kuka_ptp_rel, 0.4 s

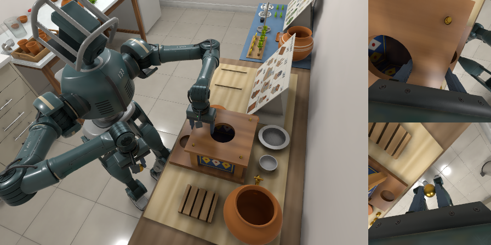R joints 109 42 -97 118 -75 89 -92, 381 -140 208, 0 0 -100, -24 -97 0, 27. L joints 91 42 -85 107 -88 95 -6, 441 163 169, 1 1 -100, -94 -34 -1, 74. Torso joints 387. Base. Camera 823 -297 955, -46 43 -78, 76 64 -9

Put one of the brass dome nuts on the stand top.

R: PTP_REL {A1 0.00, A2 -0.07, A3 0.01, A4 -0.08, A5 0.03, A6 0.03, A7 -0.01}
R: GRIP(1.2)
L: PTP_REL {A1 -0.16, A2 -0.03, A3 0.25, A4 -1.03, A5 1.06, A6 0.25, A7 -0.91}
L: GRIP(87.8)
